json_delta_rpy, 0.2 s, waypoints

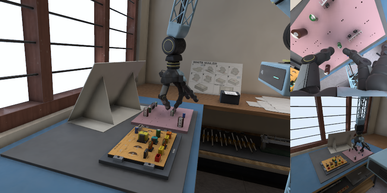R 525 -73 81, -5 -6 -100, -65 -76 8, 25, tips 0 -25 175, 30 125 157, 0 23 178, -30 125 157. Base. Camera 347 827 330, 33 -92 -23, -94 -35 6

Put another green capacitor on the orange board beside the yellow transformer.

{"arm": {"position": {"x": 0.1, "y": -8.2, "z": -3.4}, "rotation": {"roll": -0.6, "pitch": 0.0, "yaw": -2.0}, "thumb": {"thumb_x": 0.0, "thumb_y": -0.2, "thumb_z": 0.0}, "index": {"index_x": 0.0, "index_y": -0.3, "index_z": 0.2}, "middle": {"middle_x": 0.0, "middle_y": -0.5, "middle_z": -0.1}, "ring": {"ring_x": 0.0, "ring_y": -0.6, "ring_z": 0.2}}, "base": {"forward": 0.1, "left": 0.0, "turn_left": 0.0}}
